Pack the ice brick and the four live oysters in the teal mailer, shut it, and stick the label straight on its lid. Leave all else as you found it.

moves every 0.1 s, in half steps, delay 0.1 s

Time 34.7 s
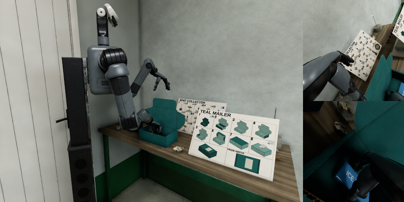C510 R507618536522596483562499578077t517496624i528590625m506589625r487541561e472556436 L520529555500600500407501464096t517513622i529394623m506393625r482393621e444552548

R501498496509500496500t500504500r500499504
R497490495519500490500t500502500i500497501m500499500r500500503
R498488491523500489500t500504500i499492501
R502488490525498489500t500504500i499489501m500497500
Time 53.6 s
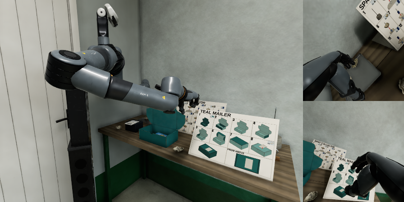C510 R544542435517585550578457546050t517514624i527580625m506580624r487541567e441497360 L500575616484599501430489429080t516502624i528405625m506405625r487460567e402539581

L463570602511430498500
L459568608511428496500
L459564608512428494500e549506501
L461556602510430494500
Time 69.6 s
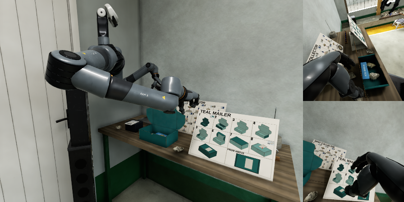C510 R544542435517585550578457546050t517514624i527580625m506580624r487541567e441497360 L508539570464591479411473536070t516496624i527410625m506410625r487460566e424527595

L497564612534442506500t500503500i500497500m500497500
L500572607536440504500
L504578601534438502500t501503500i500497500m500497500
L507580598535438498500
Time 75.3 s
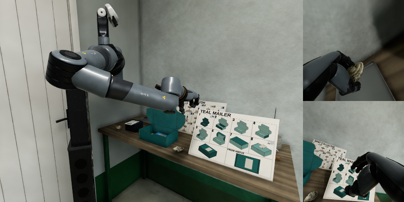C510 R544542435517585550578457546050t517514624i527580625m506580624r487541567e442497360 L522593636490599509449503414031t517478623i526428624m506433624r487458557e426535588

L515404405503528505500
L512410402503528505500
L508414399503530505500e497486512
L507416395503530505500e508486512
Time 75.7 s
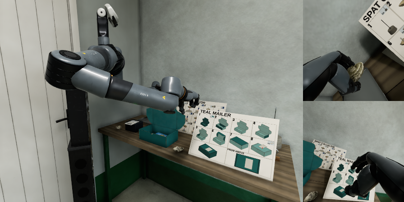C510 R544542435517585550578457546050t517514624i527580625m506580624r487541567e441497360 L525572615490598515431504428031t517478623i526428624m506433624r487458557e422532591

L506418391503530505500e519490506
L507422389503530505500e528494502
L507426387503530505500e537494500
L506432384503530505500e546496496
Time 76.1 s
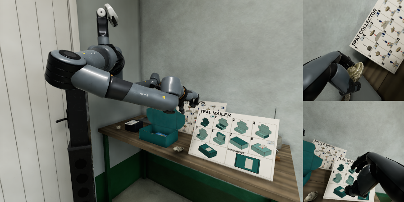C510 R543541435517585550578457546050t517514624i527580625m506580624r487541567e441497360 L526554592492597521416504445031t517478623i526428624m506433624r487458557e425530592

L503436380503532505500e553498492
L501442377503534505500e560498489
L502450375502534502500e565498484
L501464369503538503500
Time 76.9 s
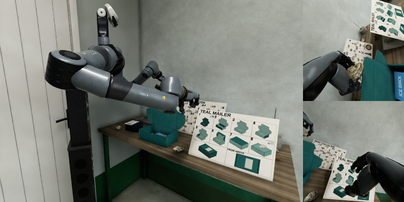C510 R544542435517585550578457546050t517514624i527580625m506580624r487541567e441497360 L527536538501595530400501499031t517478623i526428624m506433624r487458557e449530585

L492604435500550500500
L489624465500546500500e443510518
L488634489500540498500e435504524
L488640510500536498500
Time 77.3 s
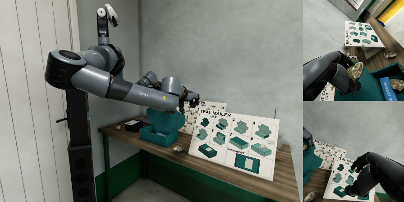C510 R544542435517585550578457546050t517514624i527580625m506580624r487541567e441497360 L526557522511595530406500535031t517478623i526428624m506433624r487458557e443533585

L486642524500532498500
L485634529500528498500
L487616530500524498500
L491568521500514500500
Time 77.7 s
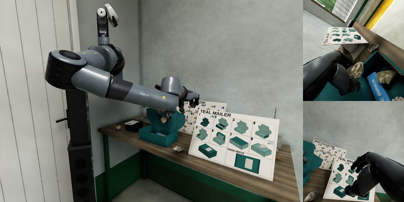C510 R544542435517585550578457546050t517514624i527580625m506580624r487541567e441497360 L524587526519594528418500557031t517478623i526428624m506433624r487458557e431534588

L496522509
hold
L500502500
L502506500
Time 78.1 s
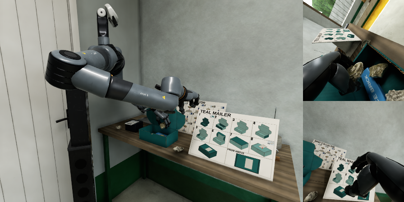C510 R544542435517585550578457546050t517514624i527580625m506580624r487541567e441497360 L523595528521594527422500562031t517478623i526428624m506433624r487458557e428534589

L505530505
L508556510
L508558512
L506548510e499512487
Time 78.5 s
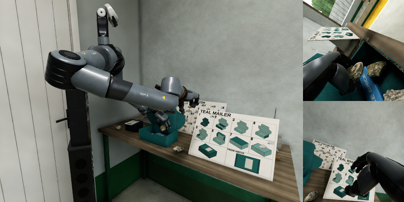C510 R544542435517585550578457546050t517514624i527580625m506580624r487541567e441497360 L524602529521594527422499562031t517478623i526428624m506433624r487458557e428536587

L505540507e501510488
L505534505t500488498i500507499m500506498e500508490
L503518505t500501500i500501500m500498501e499504494
Lt500508501i500497500m500493502e498502500
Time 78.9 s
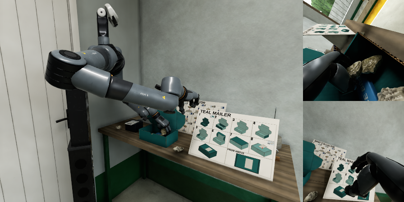C510 R544542435517585550578457546050t517514624i527580625m506580624r487541567e441497360 L525612531521594527422500562018t517470621i526431624m506439622r487458557e429538584

Lt500509502i500495501m500493502
Lt500507501i500495501m500494501
Lt500505500i500496500m500496500
Lt500507500i501494500m500492500r500501501
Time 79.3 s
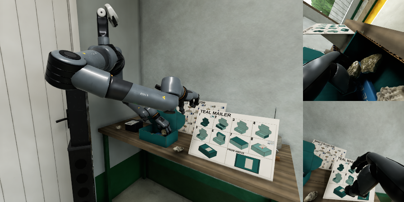C510 R544542435517585550578457546050t517514624i527580625m506580624r487541567e441497360 L525612531521594527422500562033t516478623i526427625m506432624r487458557e429538584

Lt500510500i501491500m500488500r500501505
Li501493500m500489500
Lr500501506
Lr500501505
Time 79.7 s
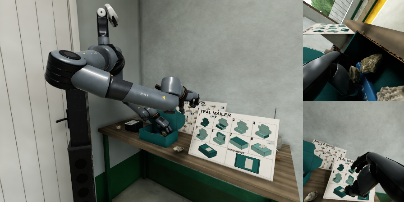C510 R544542435517585550578457546050t517514624i527580625m506580624r487541567e441497360 L526612531521594527422500562052t516488623i527419625m506420624r487459561e429538584

Lt500500501
Lr500500502
Lr500500501
Lr500500501
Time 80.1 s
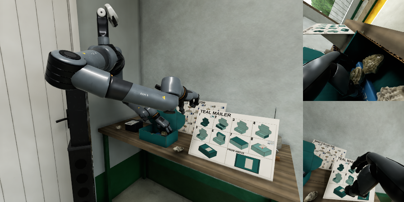C510 R544542435517585550578457546050t517514624i527580625m506580624r487541567e441497360 L525612531521594527422500562056t516490624i527418624m506418624r487460566e429538584

hold
hold
hold
hold
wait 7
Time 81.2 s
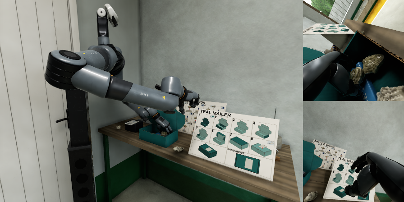C510 R544542435517585550578457546050t517514624i527580625m506580624r487541567e441497360 L525612531521594527422500562055t516489624i527418624m506418624r487460567e429538584

hold
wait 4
L498458498
L496416491500498498500
L490394481503492497500e499476522
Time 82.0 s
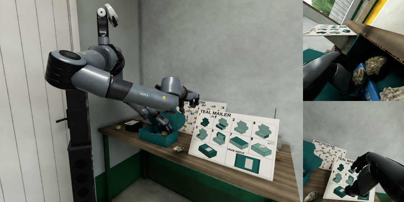C510 R544542435517585550578457546050t517514624i527580625m506580624r487541567e441497360 L525606531521594527421500562055t516489624i527418624m506418624r487460567e428537585

L483386474505486495500e502488511
L483380476508478494500e506498501
L483378484508474492500m500499500
L483376494510470490500
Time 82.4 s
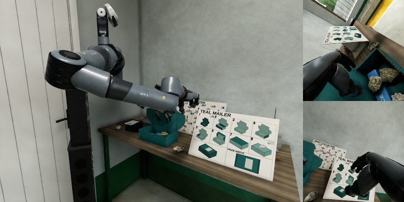C510 R543542435517585550578457546050t517514624i527580625m506580624r487541567e441497360 L522580526522592533414502551055t516489624i527418624m506417624r487460567e428534588

L482378506510468490500t500502499i500498500m500498500
L483380523511464488500
L481384541511460486500t500503499i500497500m500498500e530500493
L480398563509458486500t500502500e520492504
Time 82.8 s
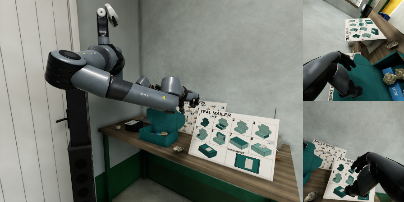C510 R544542435517585550578457546050t517514624i527580625m506580624r487541567e441497360 L518554529520587544404508529058t516491623i527416624m506416624r487460567e432536585

L481412584510458484500i500498500m500498500
L483434603508458483500t501502500i500498500m500498500
L482456615505458485500e451494516
L484478624503462486500t500503500i500498500m500498500e425514497
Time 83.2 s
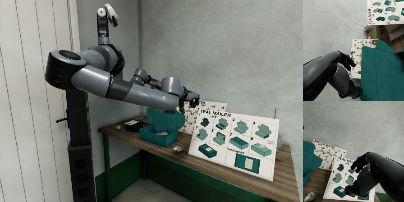C510 R544542435517585550578457546050t517514624i527580625m506580624r487541567e441497360 L513536549515583554402519498063t517493623i527414624m506414624r487460567e432534588

L486496626503466486500e413512495
L485514628501468488500t500503500i500497500m500497500e414492507
L486526626498472489500t500501500i500498500e420478511
L488536624498474491500t500502500i500497500m500497500e425478506
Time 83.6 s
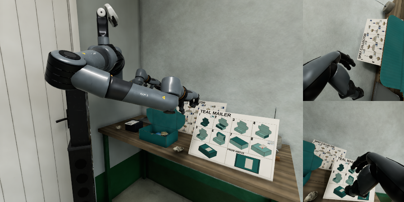C510 R543542435517585550578457546050t517514624i527580625m506580624r487541567e441497360 L510537576509582556407528474068t517496623i527411625m506411624r487460567e414534589

L488544624495476493500i500499500e436482500
L487552620493480494500t500503500i500497500m500497500e445486498
L488558616493482494500t500502500i500499500m500499500e456490494
L487564614493482496500t500503500i500497500m500497500e468492495
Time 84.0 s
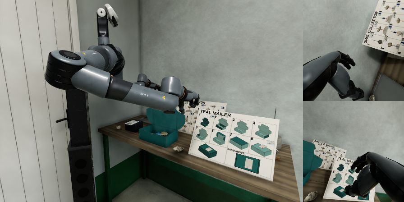C510 R544542435517585550578457546050t517514624i527580625m506580624r487541567e441497360 L507547603504585553414530458073t517498623i528409625m506408624r487460567e400530589

L485568611490484498500i500499500m500499500e479496495
L485570611490486498500t500503500i500497500m500497500e489498495
L486574609490486500500m500499500e498500498
L484576607489486502500m500498500e508502502
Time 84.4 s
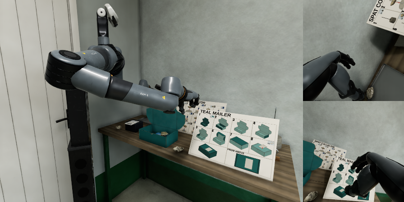C510 R544541435517585550578457546050t517514624i527580625m506580624r487541567e441497360 L504562627499589546420527446078t516501623i528406625m506406624r487460567e395529588

L482576605489488502500i500499500e516504504
L481578604489488502500e521504505
L479580604489490502500
L478582606489490504500
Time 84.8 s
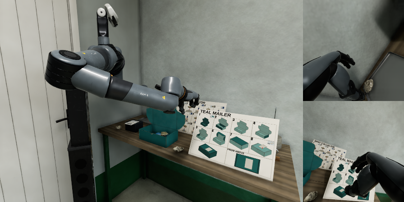C510 R544542435517585550578457546050t517514624i527580625m506580624r487541567e441497360 L501579649493592538425520436080t516502623i528405625m506405624r487460567e399530589

L476582605489490504500
L477574593489492504500
L481560576491492502500
L488534544
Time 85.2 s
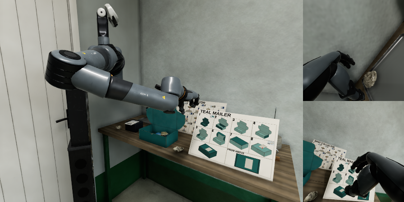C510 R544542435517585550578457546050t517514624i527580625m506580624r487541567e441497360 L496595670487595529429512430080t516502623i528405625m506405624r487460567e410531592

hold
hold
L498500500
hold
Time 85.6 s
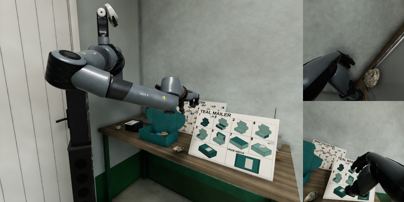C510 R543542435517585550578457546050t517514624i527580625m506580624r487541567e441497360 L495598674487595528430511429080t516502623i528405625m506405624r487460567e414531592

L502508502
L507542504495496497500
L513576505490492492500t500496500i500503500m500503500
L512582503492494492500i500502500m500502500
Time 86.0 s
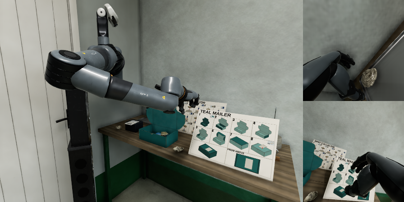C510 R543541435517585550578457546050t517514624i527580625m506580624r487541567e441497360 L496604674488596525432510427080t516502623i528405625m506405624r487460567e417532591

L504566499495498495500t501489501i500505501m500505501r500500498
L489540487t501482501i499509501m500508500r500500497
L475518474498498502500t500501500i500502500m500502500r500500501
L477508476492498508500m500499500r500500502
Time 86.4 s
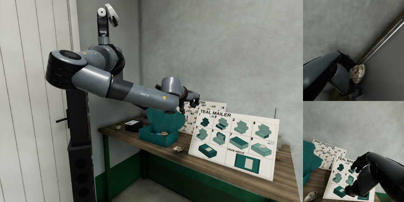C510 R544542435517585550578457546050t517514624i527580625m506580624r487541567e441497360 L496617672491597521434510426060t517488624i527412625m506412625r487460565e426536587

L485508486485500513500t500510499r500500502
L493508494488500509500
Lt500501500
L499512496497500503500i499507501
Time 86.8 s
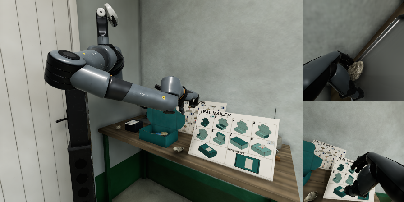C510 R543542435517585550578457546050t517514624i527580625m506580624r487541567e441497360 L493616670486598515434502425074t517497623i528404624m506409625r487460567e424535588

Lt500493500i500503501m500506500
Lt500487500m500511500
L497512497m500512500
Lt500489500i500503501m500512500
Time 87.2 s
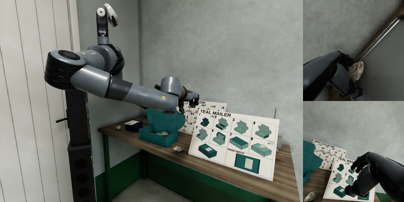C510 R543541435517585550578457546050t517514624i527580625m506580624r487541567e442497360 L493616670486598515434502425063t517489624i528403624m506416625r487460567e424535588

Lt500490500i500503501m500512500
Lt500491500m500511500
Lt500503500m500501499
Lt500496499i500506501m500503498r500500499
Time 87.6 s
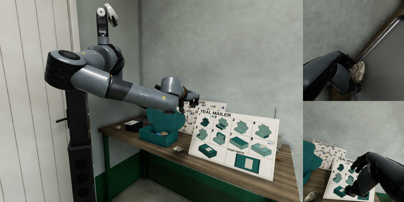C510 R543542435517585550578457546050t517514624i527580625m506580624r487541567e441497360 L493616670486598515434502425050t517482624i528403625m506426626r487460567e424535588

Lt501488497i499510501m500505497r500500497
Lt501482496i499512501m500508497
Lt501485497i499512501r500500497
Lt500486498i499514501m500513497r500500497
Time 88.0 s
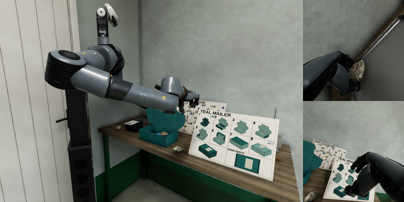C510 R543542435517585550578457546050t517514624i527580625m506580624r487541567e441497360 L493616670486598515434502425046t518477622i528405625m506425624r487460564e424535588

L495512495t500488498r500500497
Lr500500497
Li499510501m500514496r500500497
hold
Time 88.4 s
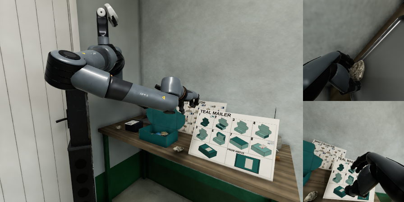C510 R543542435517585550578457546050t517514624i527580625m506580624r487541567e441497360 L494616670486598515434502425044t518477623i528408625m506425625r487460560e424535588

L495502497r500499498
L495488497e483488513
L496468499e474482517
L500446500t499484496i500503499m500516495r500499498
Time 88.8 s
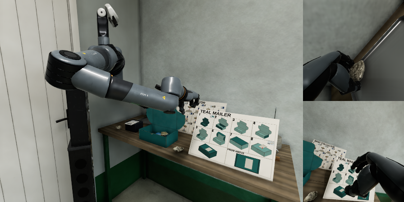C510 R544542435517585550578457546050t517514624i527580625m506580624r487541567e441497360 L493615670485598514434501425041t518478623i527414626m506426625r487459558e422534589

L500450500
L500474498
hold
hold
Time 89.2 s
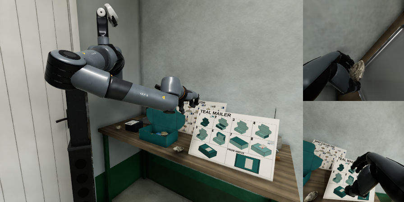C510 R543541435517585550578457546050t517514624i527580625m506580624r487541567e441497360 L493606669485598514434500425041t517478623i527415625m506426625r487458556e417531592

hold
hold
hold
Le507516485
